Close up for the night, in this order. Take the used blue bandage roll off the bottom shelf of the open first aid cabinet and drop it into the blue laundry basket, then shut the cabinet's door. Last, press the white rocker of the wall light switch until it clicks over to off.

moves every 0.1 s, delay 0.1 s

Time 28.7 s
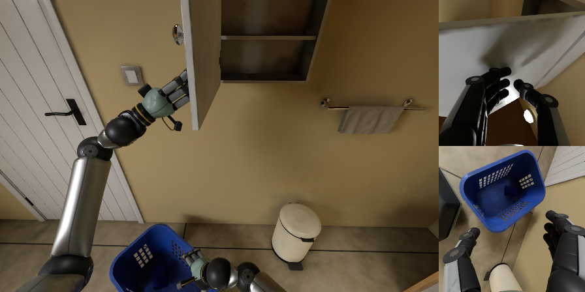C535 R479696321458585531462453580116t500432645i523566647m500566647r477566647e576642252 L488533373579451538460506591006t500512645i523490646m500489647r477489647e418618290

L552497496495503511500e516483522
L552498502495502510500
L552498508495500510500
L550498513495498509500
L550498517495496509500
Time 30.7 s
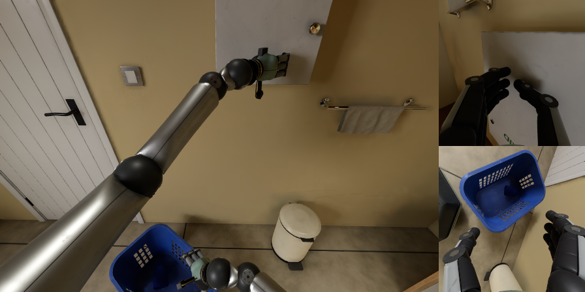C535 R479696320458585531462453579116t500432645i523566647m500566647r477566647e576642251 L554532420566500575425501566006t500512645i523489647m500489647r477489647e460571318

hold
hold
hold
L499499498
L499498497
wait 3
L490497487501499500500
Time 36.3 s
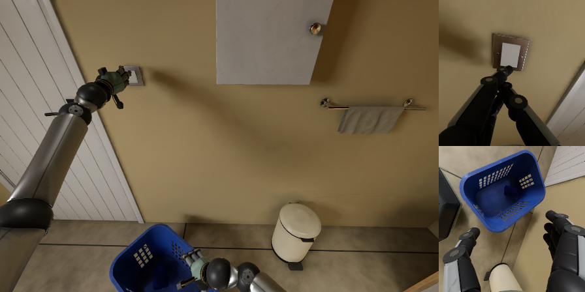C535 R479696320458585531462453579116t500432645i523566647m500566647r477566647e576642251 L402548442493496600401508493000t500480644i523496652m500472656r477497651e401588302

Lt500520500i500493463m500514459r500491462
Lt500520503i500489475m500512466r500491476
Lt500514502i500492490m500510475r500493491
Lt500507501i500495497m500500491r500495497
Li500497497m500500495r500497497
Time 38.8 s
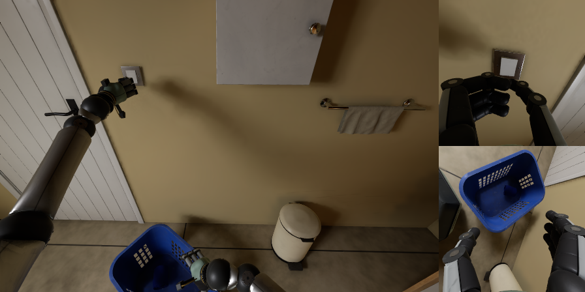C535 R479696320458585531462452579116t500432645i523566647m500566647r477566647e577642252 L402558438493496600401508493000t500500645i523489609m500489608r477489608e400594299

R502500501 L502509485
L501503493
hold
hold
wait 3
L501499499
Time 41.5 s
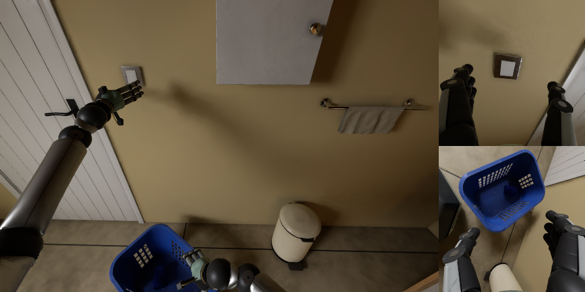C535 R479696321458585531462452579116t500432645i523566647m500566647r477566647e577642252 L402561433493496600401508493126t500575645i523426647m500426647r477426647e396599293

hold
hold
hold
hold
hold
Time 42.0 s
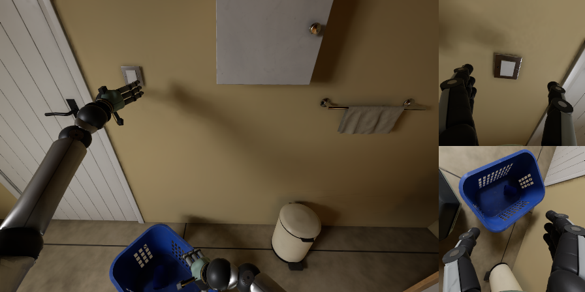C535 R479696321458585531462452579116t500432645i523566647m500566647r477566647e577642252 L402561433493496600401508493126t500575645i523426647m500426647r477426647e396599293

done
